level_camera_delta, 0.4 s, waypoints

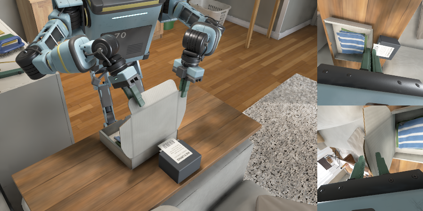R -54 580 754, 49 82 -30, -55 55 63, 28. L 107 627 879, -14 98 -14, 65 -1 -76, 2. Base. Camera 866, 2 62 79, 100 -3 0

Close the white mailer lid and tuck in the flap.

R459503454522500519500 L500500500500500500501 B500500500
